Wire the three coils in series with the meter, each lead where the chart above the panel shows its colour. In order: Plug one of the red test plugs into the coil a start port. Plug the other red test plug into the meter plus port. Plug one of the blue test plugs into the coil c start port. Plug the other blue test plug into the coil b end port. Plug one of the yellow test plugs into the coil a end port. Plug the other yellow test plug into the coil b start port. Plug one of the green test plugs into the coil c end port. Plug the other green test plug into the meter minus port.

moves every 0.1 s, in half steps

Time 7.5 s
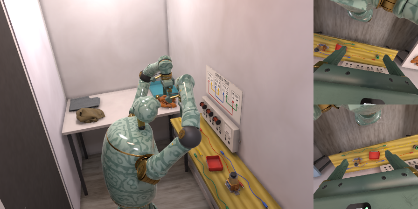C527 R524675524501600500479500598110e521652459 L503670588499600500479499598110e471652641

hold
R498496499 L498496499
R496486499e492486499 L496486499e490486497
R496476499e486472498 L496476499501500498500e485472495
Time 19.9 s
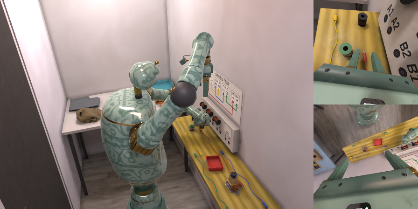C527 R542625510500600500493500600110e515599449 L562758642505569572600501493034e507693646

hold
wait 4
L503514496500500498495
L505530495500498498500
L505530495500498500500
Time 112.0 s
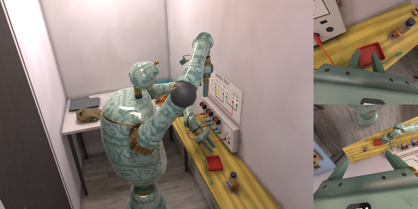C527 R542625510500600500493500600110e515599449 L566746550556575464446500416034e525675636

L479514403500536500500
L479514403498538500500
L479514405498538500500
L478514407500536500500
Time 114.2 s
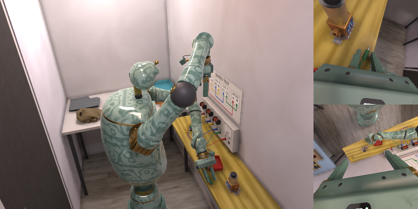C527 R542625510500600500493500600110e515599449 L555765508522574437406500466029e538681601

L500510500
hold
hold
L498498502500500500471
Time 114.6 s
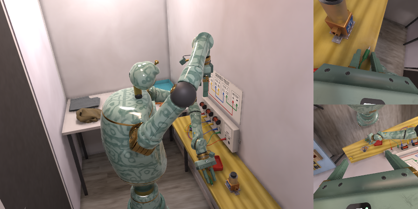C527 R542625510500600500493500600110e515599449 L556766508522574437406500466028e538682601

hold
L500500500
hold
L498496500
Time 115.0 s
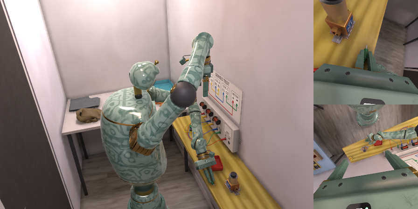C527 R542625510500600500493500600110e515599449 L556766508522574437406500466011e538682601

L498480500500498500500
L500464500500492500500
L503454505500482500500
L506454513500474500500
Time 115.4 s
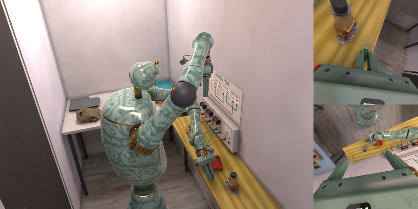C527 R542625510500600500493500600110e515599449 L556758509528574440409500457011e538680603

L512460524500468500500
L516468537500464500500
L520478548498464498500
L523488555498464498500
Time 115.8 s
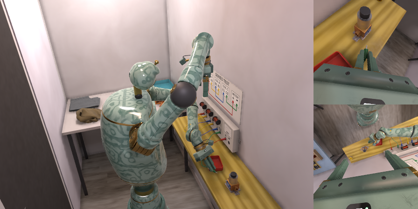C527 R542625510500600500493500600110e515599449 L560752518544574449424500435011e536681611

L526492560500464500500
L525496562502462500500
L525496563500462500500
L525496565500464500500
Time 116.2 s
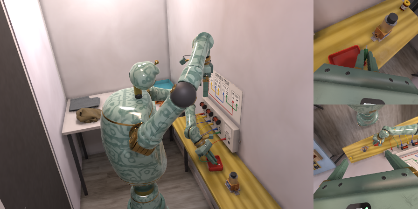C527 R542625510500600500493500600110e515599449 L565751532556574463445499416011e532684619

L527496566500464500500
L525498565500464500500
L525498565500464500500
L525496565502464498500
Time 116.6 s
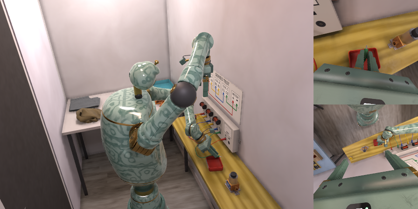C527 R542625510500600500493500600110e515599449 L571750546564574479470499405011e529685625

L523496565502464498500
L523496565500464500500
L525496565500464500500
L525496562500464500500
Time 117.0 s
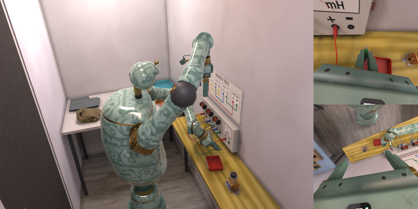C527 R542625510500600500493500600110e515599449 L577750561567574497497499400011e526686629

L529498556502464500500
L530496548502466500500
L527496531500474500500
L521498518500484500500
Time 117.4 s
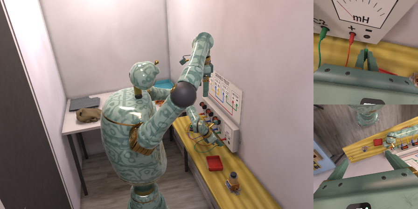C527 R542625510500600500493500600110e515599449 L583749570566574513519500402011e526686629

L511500508500492500500
L504498501
L500498498500500498500
hold
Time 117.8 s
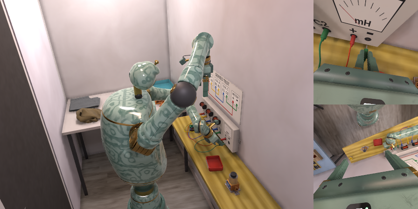C527 R542625510500600500493500600110e515599449 L584749570566574514521500402011e527687628

L498500500500500500500
hold
hold
L512498502500502502500
L525498507
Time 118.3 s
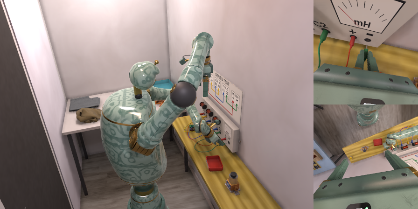C527 R542625510500600500493500600110e515599449 L586749570565575514521500402011e527686628

L527498507
L521498506500502500500
L519498506
L519498506
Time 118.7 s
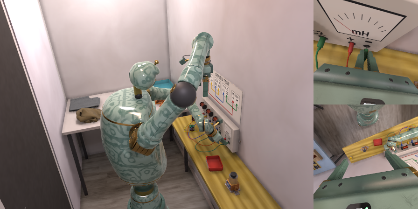C527 R542625510500600500493500600110e515599449 L590749572564575513520500402011e527685628

L523496508
L525496509
L521496510
hold
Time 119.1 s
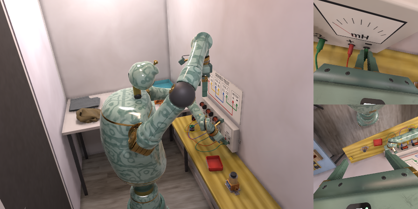C527 R541625510501600500493500600110e515599449 L592749572563577512519500402011e528684627

L519496507
hold
hold
L526496511
L530496512
